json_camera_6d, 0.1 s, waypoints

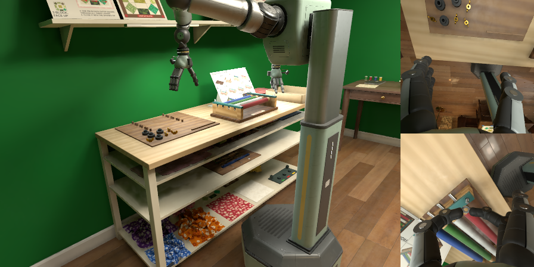R 528 -312 1832, 4 94 34, 13 33 -93, 10, tips 0 -16 129, 23 88 141, 0 11 131, -23 86 142. L -75 -244 1302, 5 94 34, 74 -26 62, 126, tips 0 76 145, 23 -74 147, 0 -74 147, -23 -74 147. Base. Camera 503, -5 -94 -34
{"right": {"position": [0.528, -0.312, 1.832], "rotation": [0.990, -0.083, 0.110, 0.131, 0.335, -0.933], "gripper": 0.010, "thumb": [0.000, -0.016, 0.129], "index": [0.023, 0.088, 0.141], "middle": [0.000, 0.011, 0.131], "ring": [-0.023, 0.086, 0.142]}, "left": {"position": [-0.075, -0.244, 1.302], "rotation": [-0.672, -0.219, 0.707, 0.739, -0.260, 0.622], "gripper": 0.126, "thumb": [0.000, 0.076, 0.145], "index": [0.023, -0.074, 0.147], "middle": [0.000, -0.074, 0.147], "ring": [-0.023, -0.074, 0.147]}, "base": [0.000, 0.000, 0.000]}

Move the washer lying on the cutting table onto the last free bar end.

{"right": {"position": [0.527, -0.292, 1.837], "rotation": [0.990, -0.084, 0.110, 0.132, 0.336, -0.932], "gripper": 0.000, "thumb": [0.000, -0.013, 0.127], "index": [0.023, 0.088, 0.141], "middle": [0.000, 0.006, 0.127], "ring": [-0.023, 0.090, 0.139]}, "left": {"position": [-0.076, -0.243, 1.301], "rotation": [-0.672, -0.220, 0.707, 0.739, -0.260, 0.622], "gripper": 0.126, "thumb": [0.000, 0.076, 0.145], "index": [0.023, -0.074, 0.147], "middle": [0.000, -0.074, 0.147], "ring": [-0.023, -0.074, 0.147]}, "base": [0.000, 0.000, 0.000]}
